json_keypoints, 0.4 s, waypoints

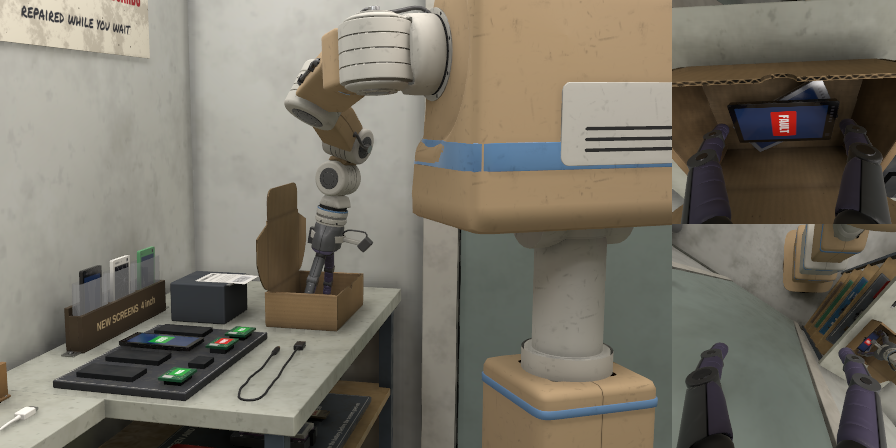R 334 -238 475, 0 0 -100, 0 100 0, 126, tips 0 -74 146, 0 74 147. L 503 235 36, 9 16 -98, -86 51 0, 126, tips 0 74 146, 0 -74 147. Base. Camera -994 628 398, 95 -27 -14, -28 -96 0
{"right": {"points": [334.1, -238.0, 595.4, 334.0, -310.8, 475.2, 334.1, -164.7, 475.5], "thumb": [0.0, -74.4, 146.1], "index": [0.0, 73.6, 146.7]}, "left": {"points": [491.7, 216.0, 154.0, 440.2, 272.3, 36.1, 565.6, 197.3, 36.0], "thumb": [0.0, 74.2, 146.3], "index": [0.0, -74.0, 146.6]}, "base": [0.0, 0.0, 0.000]}

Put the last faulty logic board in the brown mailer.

{"right": {"points": [334.0, -237.8, 595.4, 333.9, -310.7, 475.3, 334.0, -164.6, 475.5]}, "left": {"points": [491.5, 216.2, 180.4, 439.9, 272.5, 62.5, 565.3, 197.5, 62.4], "thumb": [0.0, 73.8, 146.5], "index": [0.0, -74.4, 146.7]}}
